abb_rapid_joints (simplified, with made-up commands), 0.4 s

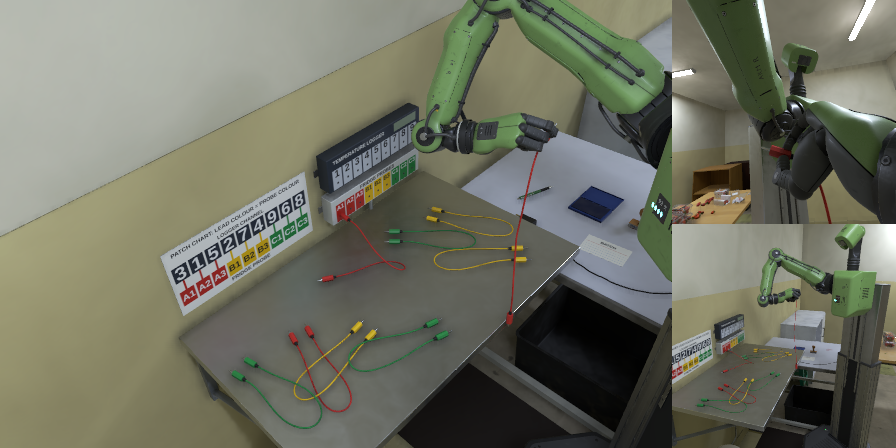R joints -48 137 114 108 65, 210 -256 439, -92 12 -36, -19 67 71, 1, tips 18 35 106, 18 57 108, 7 45 62, -11 44 56. Torso joints 883. Base. Camera 640 606 1030, -2 -76 -65, -99 9 -8
MoveAbsJ [-47.6,137.0,114.5,108.1,64.8], v10, fine, tool0;
g_MoveTo 1.4;
Set_thumb [18.3,34.8,106.0];
Set_index [18.4,57.4,107.8];
Set_middle [6.7,45.0,62.1];
Set_ring [-10.7,43.9,55.5];
Set_torso [883.1];
Set_base [0.0,0.0,0.0];

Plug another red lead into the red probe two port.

MoveAbsJ [-49.5,137.6,113.9,107.5,63.4], v100, fine, tool0;
g_MoveTo 0.0;
Set_thumb [19.4,45.6,100.9];
Set_index [20.4,46.6,101.8];
Set_middle [6.3,45.2,62.1];
Set_ring [-10.6,43.9,55.6];
Set_torso [926.8];
